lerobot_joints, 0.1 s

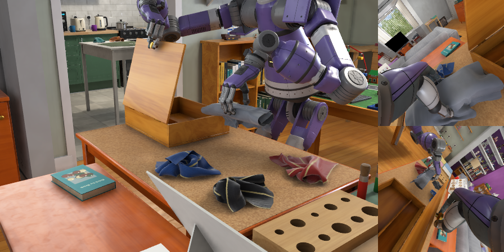R joints 93 38 -43 95 90 -87 -46, 535 -113 1114, 27 0 -96, 0 100 0, 7, tips 17 31 124, 16 62 125, 7 45 63, -10 43 55. L joints 35 44 -13 132 32 -91 34, 442 231 938, 0 0 -100, -100 3 0, 60, tips 17 2 124, 21 -74 125, 4 -72 126, -13 -70 122. Torso joints 454. Base. Camera 1199 1093 1239, -54 -79 -30, -83 56 -1
{"right_j1.pos": 93.1, "right_j2.pos": 38.2, "right_j3.pos": -42.9, "right_j4.pos": 94.9, "right_j5.pos": 90.3, "right_j6.pos": -87.4, "right_j7.pos": -45.6, "right_grip.pos": 7, "right_thumb_x.pos": 16.5, "right_thumb_y.pos": 31.2, "right_thumb_z.pos": 124.2, "right_index_x.pos": 15.5, "right_index_y.pos": 61.6, "right_index_z.pos": 125.2, "right_middle_x.pos": 6.7, "right_middle_y.pos": 44.9, "right_middle_z.pos": 62.8, "right_ring_x.pos": -10.0, "right_ring_y.pos": 43.1, "right_ring_z.pos": 55.4, "left_j1.pos": 35.4, "left_j2.pos": 44.3, "left_j3.pos": -13.0, "left_j4.pos": 131.9, "left_j5.pos": 32.3, "left_j6.pos": -90.6, "left_j7.pos": 34.3, "left_grip.pos": 62, "left_thumb_x.pos": 16.9, "left_thumb_y.pos": 2.0, "left_thumb_z.pos": 124.0, "left_index_x.pos": 21.1, "left_index_y.pos": -73.5, "left_index_z.pos": 125.2, "left_middle_x.pos": 4.2, "left_middle_y.pos": -72.1, "left_middle_z.pos": 125.7, "left_ring_x.pos": -12.7, "left_ring_y.pos": -70.0, "left_ring_z.pos": 121.8, "t1.pos": 453.6, "forward.pos": 0.0, "left.pos": 0.0, "turn_left.pos": 0.0}

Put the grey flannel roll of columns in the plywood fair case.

{"right_j1.pos": 93.8, "right_j2.pos": 37.5, "right_j3.pos": -43.1, "right_j4.pos": 93.3, "right_j5.pos": 90.0, "right_j6.pos": -87.5, "right_j7.pos": -46.3, "right_grip.pos": 0, "right_thumb_x.pos": 20.7, "right_thumb_y.pos": 57.5, "right_thumb_z.pos": 114.1, "right_index_x.pos": 20.8, "right_index_y.pos": 34.0, "right_index_z.pos": 112.5, "right_middle_x.pos": 6.6, "right_middle_y.pos": 45.0, "right_middle_z.pos": 62.9, "right_ring_x.pos": -10.0, "right_ring_y.pos": 42.3, "right_ring_z.pos": 55.9, "left_j1.pos": 35.6, "left_j2.pos": 44.3, "left_j3.pos": -13.0, "left_j4.pos": 131.8, "left_j5.pos": 32.5, "left_j6.pos": -90.8, "left_j7.pos": 34.3, "left_grip.pos": 47, "left_thumb_x.pos": 15.7, "left_thumb_y.pos": -21.5, "left_thumb_z.pos": 123.9, "left_index_x.pos": 20.9, "left_index_y.pos": -61.6, "left_index_z.pos": 122.6, "left_middle_x.pos": 4.5, "left_middle_y.pos": -64.6, "left_middle_z.pos": 123.5, "left_ring_x.pos": -12.5, "left_ring_y.pos": -66.5, "left_ring_z.pos": 120.9, "t1.pos": 453.7, "forward.pos": 0.0, "left.pos": 0.0, "turn_left.pos": 0.0}
